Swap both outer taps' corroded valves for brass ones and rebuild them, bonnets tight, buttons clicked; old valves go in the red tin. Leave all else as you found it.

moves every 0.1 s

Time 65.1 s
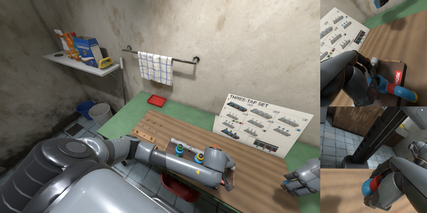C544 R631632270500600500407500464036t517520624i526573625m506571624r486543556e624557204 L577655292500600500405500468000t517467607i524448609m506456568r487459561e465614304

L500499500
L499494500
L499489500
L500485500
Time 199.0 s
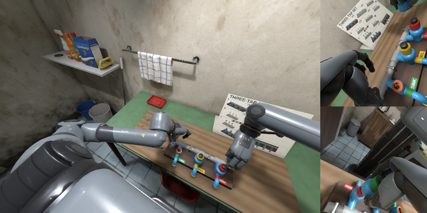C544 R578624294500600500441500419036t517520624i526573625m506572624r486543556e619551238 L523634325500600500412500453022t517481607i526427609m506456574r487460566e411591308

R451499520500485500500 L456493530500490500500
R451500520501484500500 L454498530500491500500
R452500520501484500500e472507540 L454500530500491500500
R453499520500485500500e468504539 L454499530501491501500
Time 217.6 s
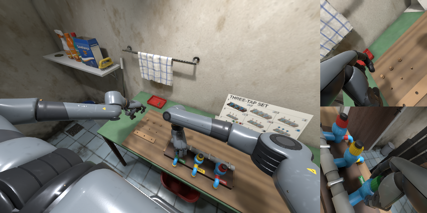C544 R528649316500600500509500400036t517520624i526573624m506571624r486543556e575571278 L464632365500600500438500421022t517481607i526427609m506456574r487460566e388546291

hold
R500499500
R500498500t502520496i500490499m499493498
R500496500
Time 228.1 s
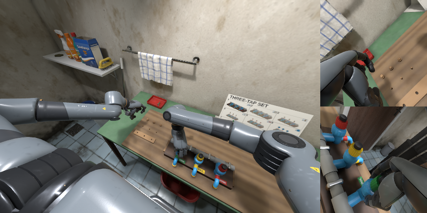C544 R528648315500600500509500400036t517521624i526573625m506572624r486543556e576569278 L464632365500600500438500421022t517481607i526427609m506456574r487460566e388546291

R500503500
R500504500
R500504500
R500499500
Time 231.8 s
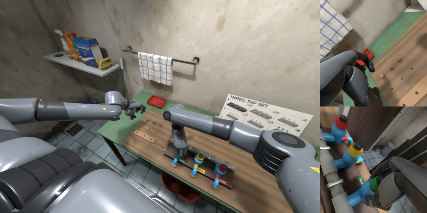C544 R528648315500600500509500400036t517520624i526573625m506572624r486543556e576569278 L464632365500600500438500421022t517481607i526427609m506456574r487460566e388546291

hold
hold
R500501500
R500502500
R500503500
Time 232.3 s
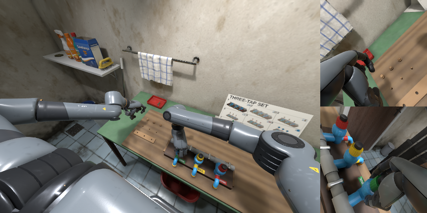C544 R528648315500600500509500400036t517520624i526573625m506572624r486543556e576569278 L464632365500600500438500421022t517481607i526427609m506456574r487460566e388546291

R500503500
R500503500
R499502500
R500500500
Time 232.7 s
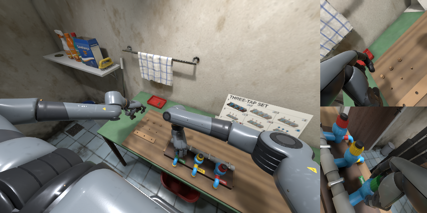C544 R528649316500600500509500400036t517520624i526573625m506572624r486543556e575570278 L464632365500600500438500421022t517481607i526427609m506456574r487460566e388546291

hold
R500500500
hold
hold
hold
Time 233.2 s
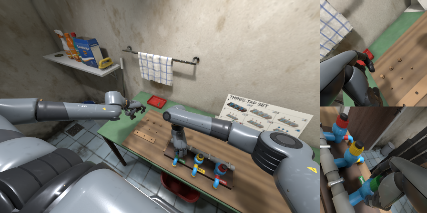C544 R528649316500600500509500400036t517520624i526573625m506572624r486543556e575570278 L464632365500600500438500421022t517481607i526427609m506456574r487460566e388546291

hold
R499499500
R499498500i500489498m499492498
R500497500i500489498m499492498
R500496500i500489498m499492498
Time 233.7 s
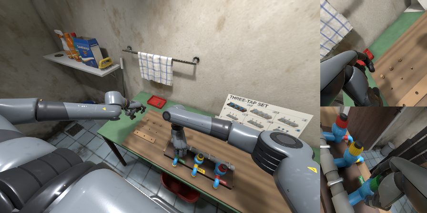C544 R528648316500600500509500400036t517520624i526573625m506572624r486543556e575569278 L464632365500600500438500421022t517481607i526427609m506456574r487460566e388546291

R501497500i500489498m499492498
Ri500489498m499492498
R501501501i500489498m499492498
R500502501i500489498m499491498
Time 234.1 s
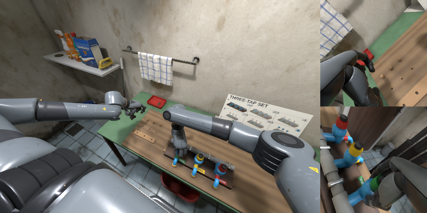C544 R528648316500600500509500400036t517520624i526573625m506572624r486543556e575569278 L464632365500600500438500421022t517481607i526427609m506456574r487460566e388546291

R500503500i500489498m499491498
R500503499i500489498m499492497
R500502500i500489498m499492497
R499501501i500489498m499492497
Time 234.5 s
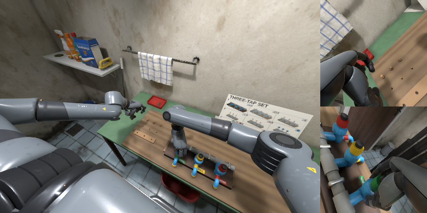C544 R528649316500600500509500400036t517520624i526573625m506572624r486543556e575570278 L464632365500600500438500421022t517481607i526427609m506456574r487460566e388546291

R499502501i500489498m499492498
R500500500i500489498m499492498
Ri500489498m499492498
Ri500489498m499492498
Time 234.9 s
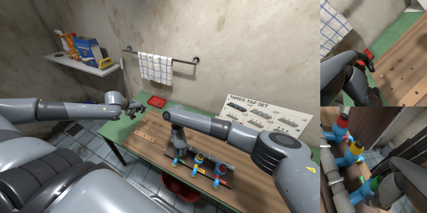C544 R528649316500600500509500400036t517521624i526573625m506572624r486543556e575570278 L464632365500600500438500421022t517481607i526427609m506456574r487460566e388546291

Ri500489498m499491497
Ri500489498m499491497
Rt503519496i500489498m499491497
R500499500i500489498m499492498
R500498500i500489498m499492498
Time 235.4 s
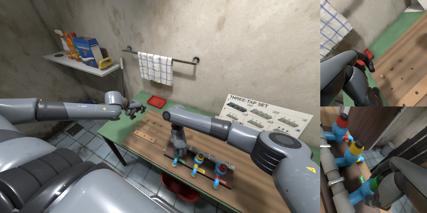C544 R528649316500600500509500400036t517520624i526573625m506572624r486543556e575570278 L464632365500600500438500421022t517481607i526427609m506456574r487460566e388546291

R500497500t502519496i500489498m499492498
R500496500i500489498m499492498
R500496500i500489498m499492498
R500497499i500489498m499492497
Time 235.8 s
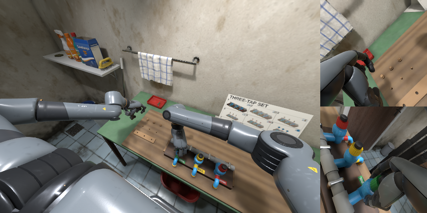C544 R528648316500600500509500400036t517520624i526573625m506572625r486543556e575569278 L464632365500600500438500421022t517481607i526427609m506456574r487460566e388546291

R500499498i500489498m499492497
R500501498i500489498m499492497
R500503499i500489498m499492498
R500503499t501519496i500489498m499492498
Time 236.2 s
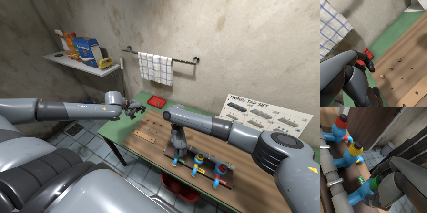C544 R528648316500600500509500400036t517520624i526573625m506572624r486543556e575570278 L464632365500600500438500421022t517481607i526427609m506456574r487460566e388546291

R500503500i500489498m499492498
R499502501i500489498m499492498
R498502501i500489498m499492497
R499502500i500489498m499491497
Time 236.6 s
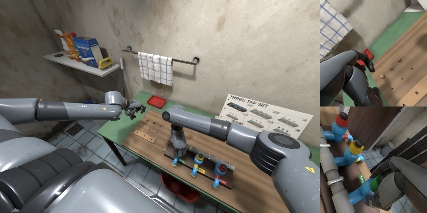C544 R527649316500600500509500400036t517520624i526573625m506572624r486543556e574570278 L464632365500600500438500421022t517481607i526427609m506456574r487460566e388546291

R500502500i500489498m499491497
Ri500489498m499492498
Ri500489498m499492498
Ri500489498m499492498
Ri500489498m499491497
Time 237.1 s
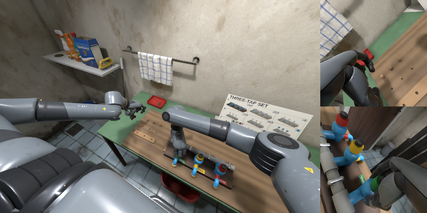C544 R527650316500600500509500400036t517520624i526573625m506572624r486543556e574571278 L464632365500600500438500421022t517481607i526427609m506456574r487460566e388546291

R500500500500503500500i500489498m499491497
R500500499500510500500i500489498m499491497
R500499499500519500500i500489498m499492498
R500499500500529500500i500489498m499492498
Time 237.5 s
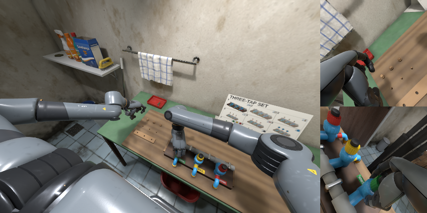C544 R527650316500600500494500400036t517520624i526573625m506572624r486543556e577572277 L464632365500600500438500421022t517481607i526427609m506456574r487460566e388546291

R501499500500539501500t503519496i500489498m499492498e525501490
R501499500500546501500i500489498m499491497
R501499501500550501500i500489498m499491497
R501499500500551501500t502519496i500489498m499492497
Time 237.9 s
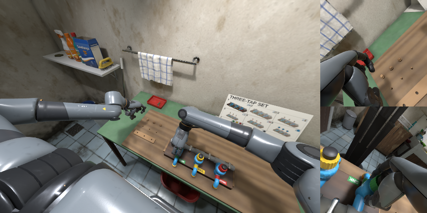C544 R527650316501600500435501424036t517520624i526573625m506572624r486543556e589573270 L464632365500600500438500421022t517481607i526427609m506456574r487460566e388546291

R502499500500551501500i500489498m499492498e539500471
R501499500500551501500i500489498m499492498
R501499500500550502500i500489498m499492498
R501500500501546501500i500489498m499492497e527490474
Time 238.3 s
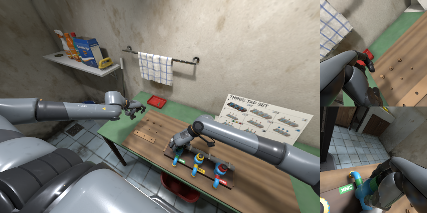C544 R528650316501600499400501490036t517520624i526573625m506572624r486543556e604572258 L464632365500600500438500421022t517481607i526427609m506456574r487460566e388546291

R501500500501542501500t501519496i500489498m499492497
R500499499501540501500i500489498m499492497
R499499498500539501500i500489498m499492498
R499500498500540501500i500489498m499492498e505537469
